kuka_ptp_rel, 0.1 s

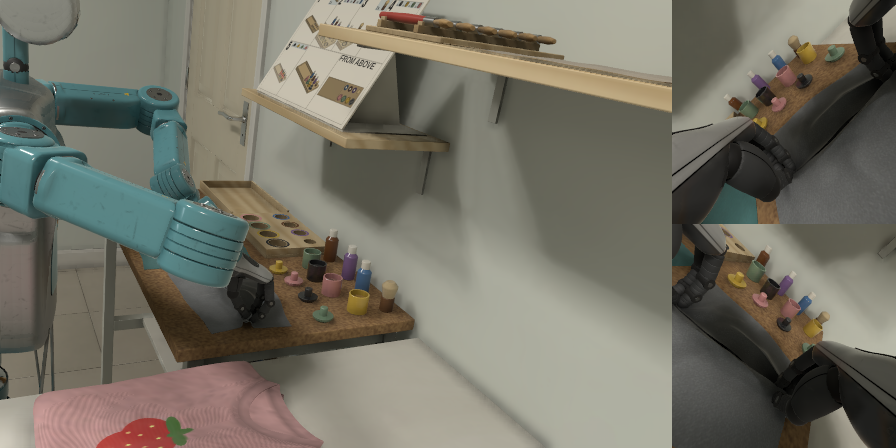R joints 95 56 -106 132 35 -72 89, 465 -200 14, 1 1 -100, 100 0 1, 0, tips 16 45 120, 21 58 125, 4 56 124. L joints 102 8 -110 109 47 -81 111, 470 -21 13, 0 -1 -100, -100 0 0, 0, tips 13 -47 119, 21 -54 123, 4 -57 123. Torso joints 238. Base. Camera 46 -1157 563, 49 81 -32, 87 -47 15

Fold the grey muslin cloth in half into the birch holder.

R: SET_thumb({thumb_x -0.3, thumb_y -1.5, thumb_z 0.3})
L: SET_thumb({thumb_x 0.0, thumb_y 3.1, thumb_z 1.5})
L: SET_index({index_x 0.2, index_y -1.2, index_z 1.1})
